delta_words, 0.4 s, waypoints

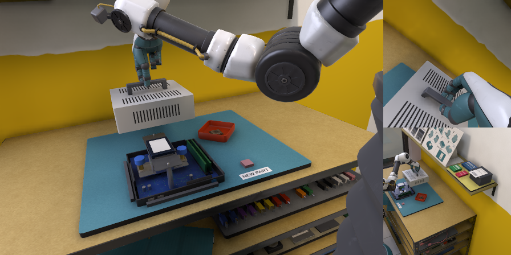R -136 150 642, -1 100 1, -35 -1 94, 11, tips 15 33 124, 23 59 125, 6 59 125, -10 43 56, -22 42 51. Base. Camera 356, -3 42 91, 100 7 0

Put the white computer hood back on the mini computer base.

R right 61 down 4 near 144 tipaway 0 close 11t502520493i499490496m500491496r500500500l500500500 B500500500
